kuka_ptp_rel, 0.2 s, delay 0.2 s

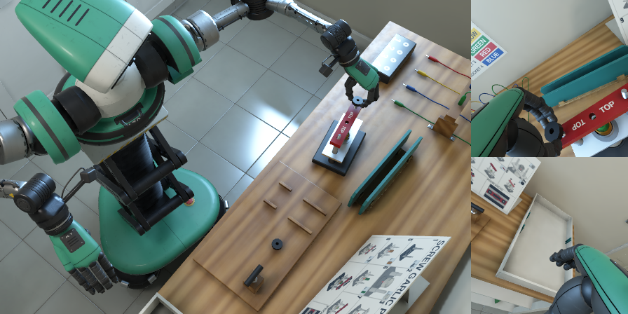R joints 8 116 29 115 104 -72 37, 456 -299 1168, 0 0 -100, 100 0 0, 96, tips 15 -12 123, 21 106 124, 4 106 125, -13 107 122, -28 104 102. L joints 70 91 -43 98 76 -74 28, 494 524 1061, 2 0 -100, -94 -35 -2, 21, tips 15 -27 124, 23 -64 125, 6 -63 125, -10 -43 56, -22 -42 51. Torso joints 222. Base. Camera 935 -289 2223, -39 32 -86, 65 76 -2

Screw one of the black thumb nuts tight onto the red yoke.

L: PTP_REL {A1 0.05, A2 -0.07, A3 0.07, A4 -0.14, A5 0.00, A6 -0.09, A7 -0.13}
L: GRIP(6.4)
